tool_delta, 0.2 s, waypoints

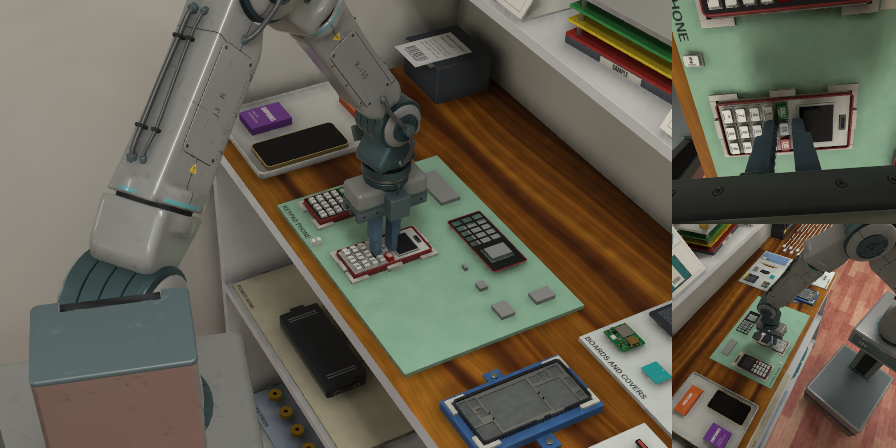R 70 1062 1242, 0 100 -1, 89 0 46, 15. Base. Camera 1094, 0 64 77, 100 0 0

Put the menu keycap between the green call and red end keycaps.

R500500500500500500508 B500500500
